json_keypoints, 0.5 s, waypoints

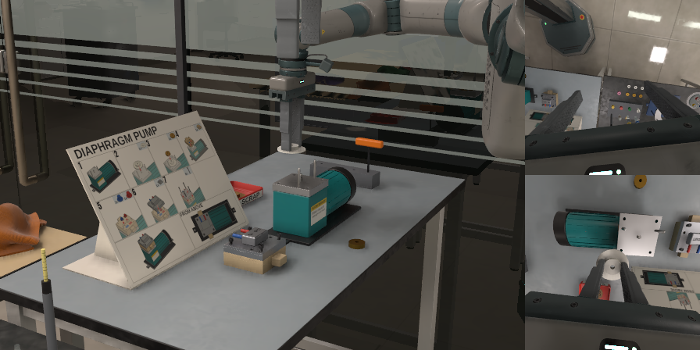R 550 -311 195, 1 0 -100, 36 93 0, 33. L 377 460 533, 0 0 -100, 0 100 0, 128. Base. Camera 198 1347 640, 24 -93 -30, -97 -25 0
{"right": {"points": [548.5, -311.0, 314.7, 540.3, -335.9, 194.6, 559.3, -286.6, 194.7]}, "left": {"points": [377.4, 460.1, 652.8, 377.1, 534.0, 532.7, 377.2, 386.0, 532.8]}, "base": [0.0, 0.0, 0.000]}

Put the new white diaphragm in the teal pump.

{"right": {"points": [511.5, -237.1, 299.3, 511.2, -258.4, 179.3, 513.0, -215.4, 179.4]}, "left": {"points": [377.4, 460.7, 652.5, 377.1, 534.7, 532.5, 377.3, 386.7, 532.5]}, "base": [-0.1, 0.1, 0.000]}
